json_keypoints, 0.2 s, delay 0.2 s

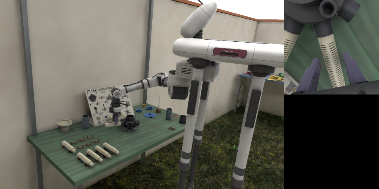R 720 -76 81, 0 1 -100, -77 64 0, 42. Base. Camera -104 1204 744, 42 -87 -28, -89 -45 6
{"arm": {"points": [719.7, -76.8, 200.9, 743.7, -95.9, 80.9, 696.3, -56.3, 81.0]}, "base": [0.0, 0.0, 0.000]}

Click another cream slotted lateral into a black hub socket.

{"arm": {"points": [732.4, -20.2, 235.0, 754.5, -45.3, 115.0, 711.6, 6.0, 115.0]}, "base": [-0.1, -0.1, 0.000]}
